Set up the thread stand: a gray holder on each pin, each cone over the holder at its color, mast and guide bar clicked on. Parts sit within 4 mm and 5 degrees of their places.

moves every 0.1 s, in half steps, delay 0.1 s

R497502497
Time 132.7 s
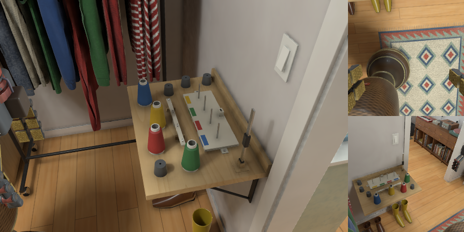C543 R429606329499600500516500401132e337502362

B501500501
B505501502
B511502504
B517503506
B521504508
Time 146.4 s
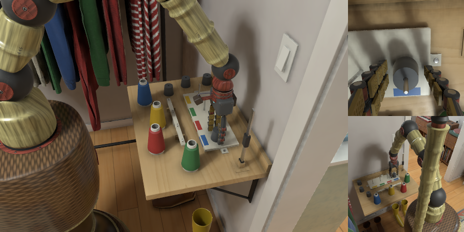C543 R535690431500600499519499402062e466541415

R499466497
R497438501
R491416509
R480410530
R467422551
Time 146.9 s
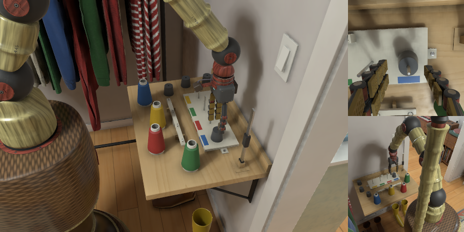C543 R533673434501600500519499402062e457531415

R455448571501498503500
R448472584
R444496588
R444508588
R442514587
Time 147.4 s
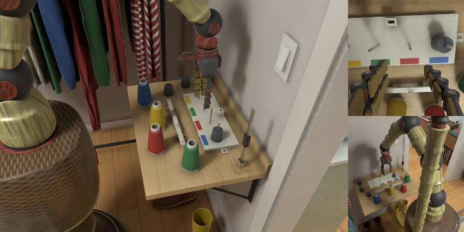C543 R520666456500600499520499402062e446525424

R443516590
R443518590
R443520590
R444520588
R444520588
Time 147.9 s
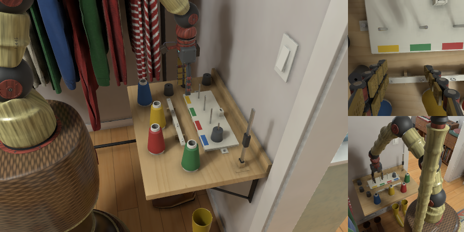C543 R505671481500600499520499402062e441526436

R444522588
R445524586
R451530578
R457534566504500502500
R473534540
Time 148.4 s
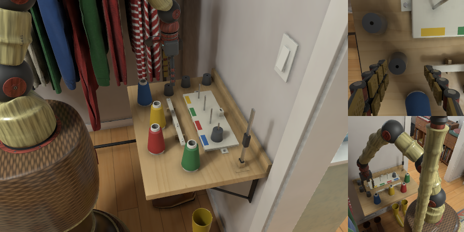C543 R492678503500600499520499402062e438531449

R488526514
R498514499
hold
hold
hold
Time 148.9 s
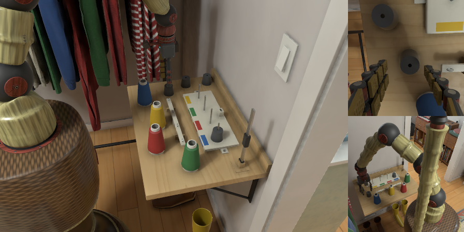C543 R490681505500600500520500402062e438533451

R502514492
R505526489
R506544488
R505552491
R501546494
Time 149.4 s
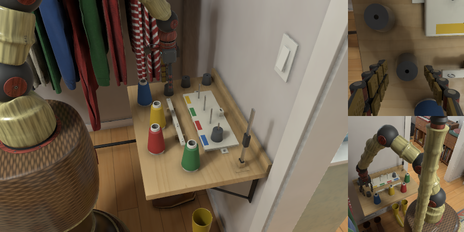C543 R492690503499600500520500402062e442538453

R502526496501500498500
R499510497
hold
hold
hold
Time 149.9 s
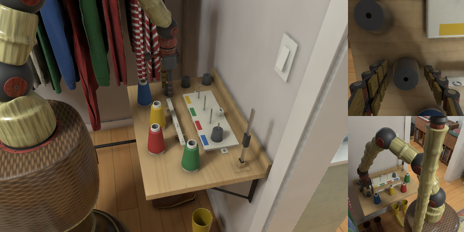C543 R492693503500600500520500402062e443540454

R499500497500500500471
hold
hold
hold
hold
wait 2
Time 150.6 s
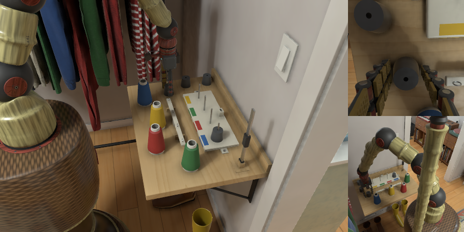C543 R492693503500600500520500402043e443540455

hold
hold
hold
R500498496
R500486496
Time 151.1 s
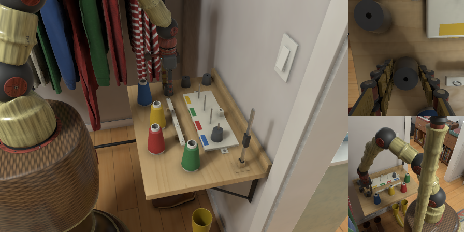C543 R492693503500600500520500402041e443540454

R504470493
R520454479
R538444461
R556442443
R568446434
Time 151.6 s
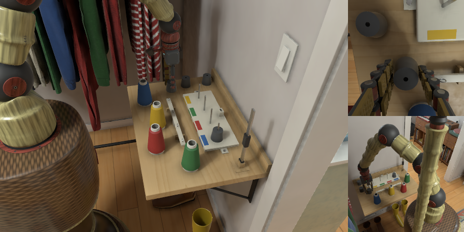C543 R497683498500600500520500402041e443533447

R573452427
R575452428
R573454427
R571460426
R566474433
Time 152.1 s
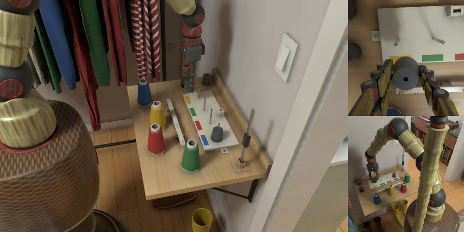C543 R517670480499600500520500402041e448530435

R556488443
R533506465
R514516485
R500514496
hold
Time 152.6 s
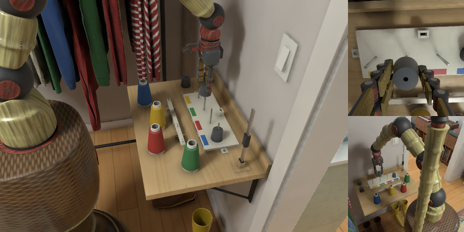C543 R527669470499600500520500402041e453532432

hold
hold
R500502496
R502504496
R503508495
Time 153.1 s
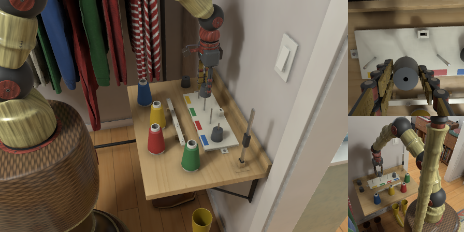C543 R527669470500600500520500402041e453532432

R501510494
R498512495
R497512496
R497512496
hold
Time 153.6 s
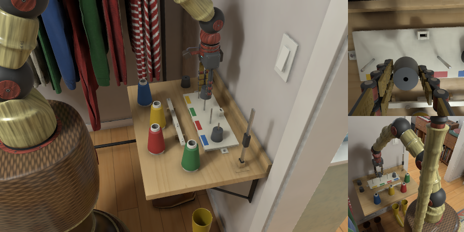C543 R527672470500600500520500402041e454533432

hold
hold
R499512497
R499530497
R499550497
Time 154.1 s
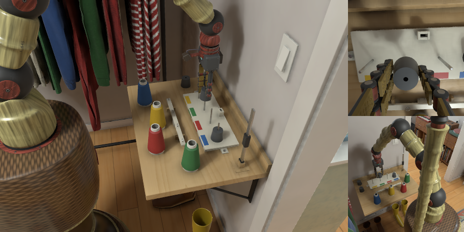C543 R527675470500600500520500402041e455535433

R499560497
R497560496
R497550496
R497534496
R497520496
